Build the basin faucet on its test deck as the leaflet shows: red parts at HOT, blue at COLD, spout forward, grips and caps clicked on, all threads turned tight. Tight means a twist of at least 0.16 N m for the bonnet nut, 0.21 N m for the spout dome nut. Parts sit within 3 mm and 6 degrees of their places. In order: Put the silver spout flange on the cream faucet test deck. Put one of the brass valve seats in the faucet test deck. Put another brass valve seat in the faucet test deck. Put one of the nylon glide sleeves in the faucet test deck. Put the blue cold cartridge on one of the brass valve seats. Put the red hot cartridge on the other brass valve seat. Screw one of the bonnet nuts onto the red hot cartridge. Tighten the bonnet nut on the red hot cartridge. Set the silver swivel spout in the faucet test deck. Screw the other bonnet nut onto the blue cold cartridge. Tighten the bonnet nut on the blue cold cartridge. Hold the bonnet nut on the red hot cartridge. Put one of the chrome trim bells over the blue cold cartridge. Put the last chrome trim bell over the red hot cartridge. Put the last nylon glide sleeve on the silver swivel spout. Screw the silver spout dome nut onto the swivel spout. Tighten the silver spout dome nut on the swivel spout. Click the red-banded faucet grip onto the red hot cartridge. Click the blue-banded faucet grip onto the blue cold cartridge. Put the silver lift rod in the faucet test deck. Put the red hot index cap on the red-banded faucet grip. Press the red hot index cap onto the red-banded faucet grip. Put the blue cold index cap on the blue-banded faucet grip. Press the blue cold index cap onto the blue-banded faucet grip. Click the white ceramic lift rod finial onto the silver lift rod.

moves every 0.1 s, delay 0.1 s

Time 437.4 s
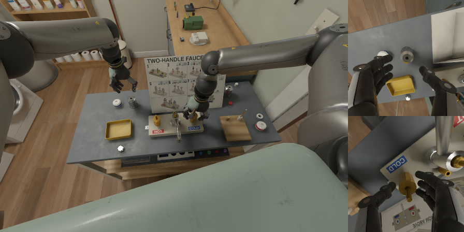C559 R528648340494600502405494532047t500468645i523529646m500533647r477529646e600549326 L440635372500600500598500482058t500539645i523463646m500463647r477463646e425535301 E484558

R499500500500440500500m500497500e495494503
R499498501501441501500
R499498500500440500500e491492505
R498498500500441500500m500499500
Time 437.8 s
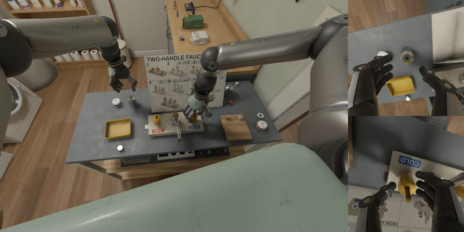C559 R529645340494600497416494446043t500469645i523529646m500530647r477529646e598544327 L440633372500600500598500482058t500539645i523463646m500463647r477463646e425533301 E484558

R498500500500441500500e484490507
R498500499500440500500
R497498500500441501500
R497499498500441501500e485490505
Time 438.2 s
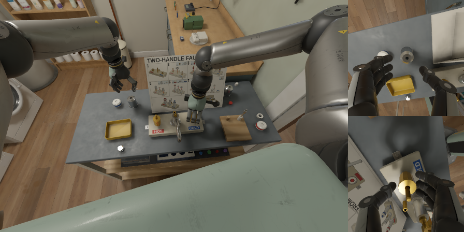C559 R528646341499600494489494401043t500469645i523529646m500530647r477529646e593541329 L440634372500600500598500482058t500539645i523463646m500463647r477463646e425534301 E484558

R498499498501441500500
R498499498501441500500
R498499498500440500500e485490504
R499499497500441500500
